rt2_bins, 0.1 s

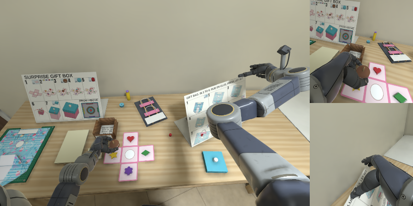R 712 -425 1093, 62 54 -57, 65 -76 0, 96, tips 15 -12 123, 21 106 124, 4 106 125, -13 107 122, -28 104 102. L 417 228 836, 40 -53 -75, -80 -60 -1, 26, tips 15 -18 124, 15 -73 125, 6 -45 62, -10 -42 56, -22 -41 51. Base. Camera 113 4 1471, 69 4 -73, 5 -100 0

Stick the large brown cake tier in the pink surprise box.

0 128 128 128 128 128 128 0 128 128 128 128 128 128 128 128 128 128 128 128 128 128 128 125 113 122 128 128 120 228 128 128 128 128 128 128 128 128 128 128 128 128 128 128 128 128 128 128
